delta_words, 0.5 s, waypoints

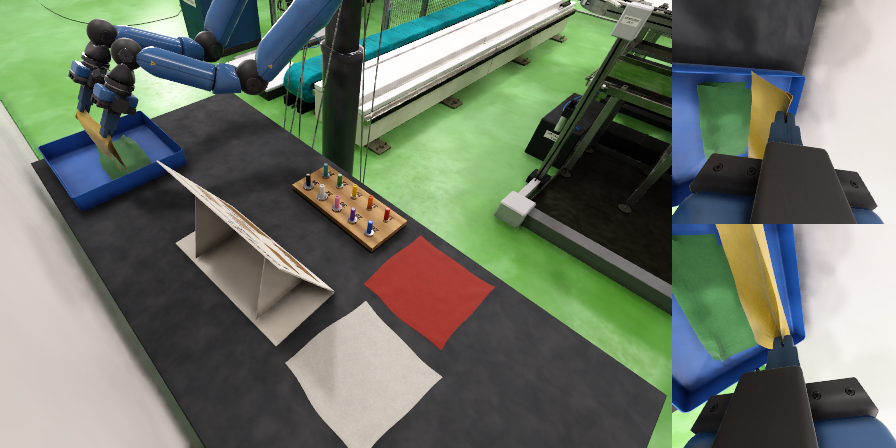R -742 599 975, -43 80 -42, -58 -60 -55, 2. L -623 599 852, -43 80 -41, -58 -59 -56, 2. Base. Camera 786, 2 75 66, 100 -3 0

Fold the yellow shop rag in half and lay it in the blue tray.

R left 55 down 31 near 11 tipnear 2 tipleft 2 close 2 L left 55 down 30 near 10 tipnear 2 tipleft 3 close 2 B499500499
